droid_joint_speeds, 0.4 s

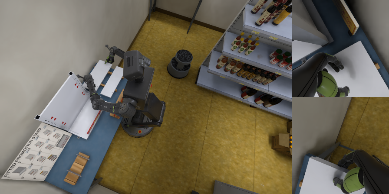R joints 25 31 4 59 49 -77 91, 542 -402 40, 45 75 -48, -6 -52 -86, 19, tips 17 31 124, 23 67 125, 7 64 126, -10 41 58, -21 40 53. L joints 56 -2 -65 57 45 -79 143, 557 -84 94, 13 -69 -71, -7 -73 68, 46, tips 15 -16 125, 24 -77 126, 6 -77 125, -10 -41 66, -22 -40 59. Torso joints 447. Base. Camera -95 483 1394, 4 -40 -91, -96 -26 8

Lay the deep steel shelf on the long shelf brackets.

[0.06, 0.06, 0.03, -0.16, 0.05, 0.01, -0.14, 0.97, 0.002, 0.007, -0.007, 0.000, -0.005, -0.003, -0.001, -0.006, -0.004, -0.002, 0.002, -0.001, -0.001, 0.004, -0.006, 0.00, 0.00, 0.00, 0.01, 0.00, 0.00, 0.00, 0.52, 0.000, 0.000, 0.000, 0.000, 0.000, 0.000, 0.000, 0.000, 0.000, 0.000, 0.000, 0.000, 0.000, 0.000, 0.000, 0.000, 0.000, 0.000, 0.000]
